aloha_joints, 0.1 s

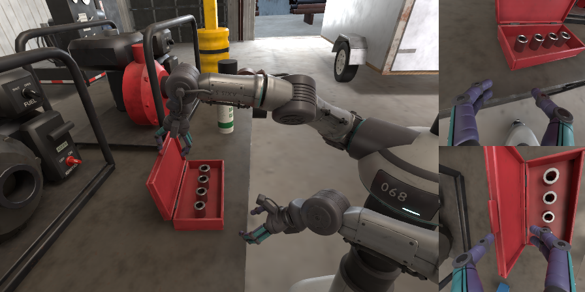R joints 127 1 -61 45 -142 80 -2, 426 -386 179, 16 -29 -94, -76 57 -31, 44, tips 0 -28 96, 8 27 97, -8 28 97. L joints 101 0 81 82 84 35 -58, 368 -175 65, 29 -71 -65, -88 -47 12, 48, tips 0 30 96, 8 -29 97, -8 -29 97. Torso joints 288. Camera 596 53 473, -48 -69 -54, -80 60 -5
[1.759, -0.001, 1.407, 1.434, 1.472, 0.603, -1.014, 0.58, 0.000, 0.030, 0.096, 0.008, -0.029, 0.097, -0.008, -0.029, 0.097, 2.211, 0.018, -1.065, 0.788, -2.485, 1.389, -0.030, 0.53, 0.000, -0.028, 0.096, 0.008, 0.027, 0.097, -0.008, 0.028, 0.097, 0.288]

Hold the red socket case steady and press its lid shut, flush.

[1.640, -0.044, 1.432, 1.303, 1.539, 0.495, -1.318, 0.58, 0.000, 0.030, 0.096, 0.008, -0.030, 0.097, -0.008, -0.030, 0.097, 2.134, 0.156, -1.132, 0.519, -2.457, 1.443, 0.040, 0.53, 0.000, -0.029, 0.096, 0.008, 0.027, 0.097, -0.008, 0.028, 0.097, 0.289]
